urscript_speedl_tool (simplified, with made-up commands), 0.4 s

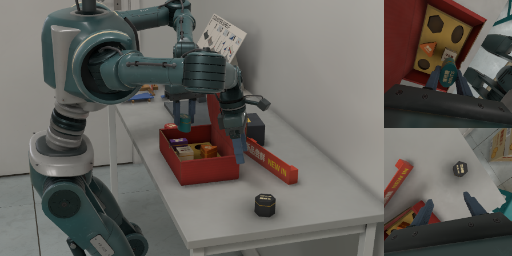R 138 671 1565, 20 98 -3, -17 0 -99, 73. L -17 668 1805, -1 100 0, -90 -1 -43, 35. Base. Camera 1594, 0 36 93, 100 -1 0

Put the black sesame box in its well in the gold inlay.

right: speedl(in_tool([0.125, 0.118, 0.119, 0.00, 0.00, 0.00]), a=5)
right: rq_move(86)
left: speedl(in_tool([0.181, 0.023, 0.088, 0.01, 0.00, 0.37]), a=5)
left: rq_move(180)
set_base([0.000, 0.000, 0.000])
